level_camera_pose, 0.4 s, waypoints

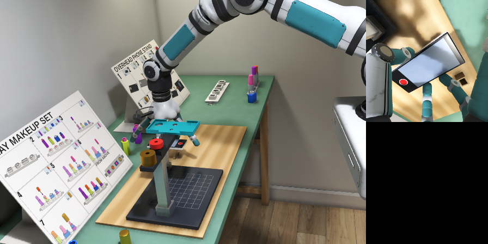R -110 604 1190, 2 100 2, 31 -2 95, 56, tips 0 -45 147, 112 -36 129, 17 25 148, -18 26 148, -111 -36 129. Base. Camera 670, -4 42 91, 100 10 0
R472651547502600502531498595056t500500500i500500500m500500500r500500500l500500500 B500500500

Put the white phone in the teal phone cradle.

R474622541501600502531498595041t500508498m497494498r501497499
